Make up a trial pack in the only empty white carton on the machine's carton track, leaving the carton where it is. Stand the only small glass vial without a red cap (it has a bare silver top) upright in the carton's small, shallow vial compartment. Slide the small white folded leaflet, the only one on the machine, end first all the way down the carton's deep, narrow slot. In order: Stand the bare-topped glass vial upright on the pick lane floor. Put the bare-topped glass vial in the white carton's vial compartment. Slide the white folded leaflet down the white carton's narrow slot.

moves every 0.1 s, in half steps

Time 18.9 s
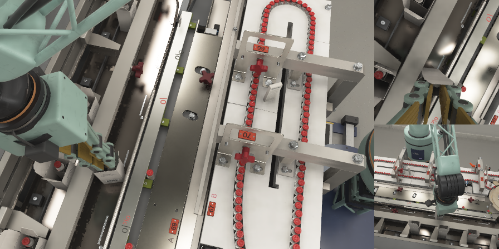C565 R462660306526597502596474512012e540516317

R502508499
R500504500501500502500
R500500500
hold
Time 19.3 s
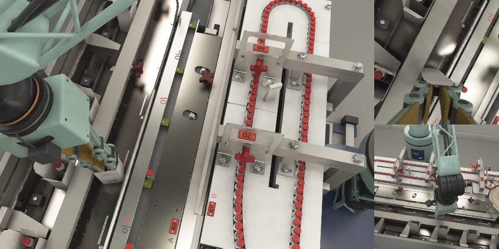C565 R462661306525597503596475512012e540516317

R500500500500500500503
hold
hold
hold
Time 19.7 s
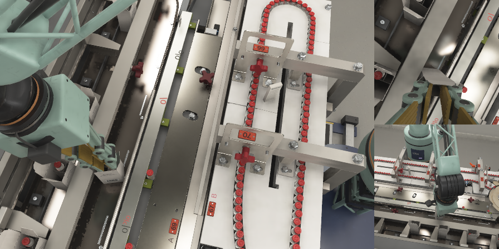C565 R462661306525597503596475512015e540516316

hold
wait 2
R499500502
hold
R499500502
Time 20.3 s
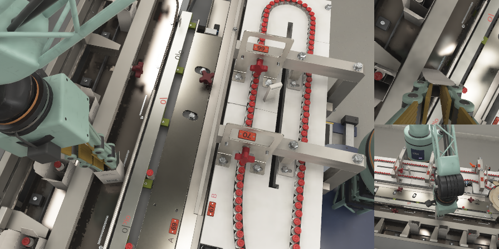C565 R462661307525597503596475512015e540516317

hold
hold
R498486499
R493472498
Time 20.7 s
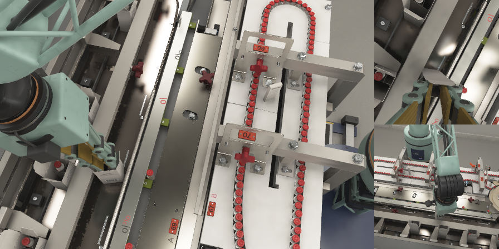C565 R461660307525597503596475512015e540516317

R491450496
R490436494500502500500
R496418495501504504500
R506410500500508506506
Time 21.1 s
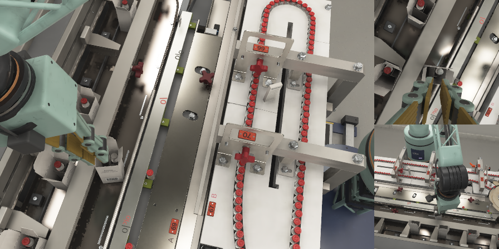C565 R460647306524597503597476511015e544511317

R535434519502518506500
R557470542504530505500
R573496552504536505500
R576498556503538503500
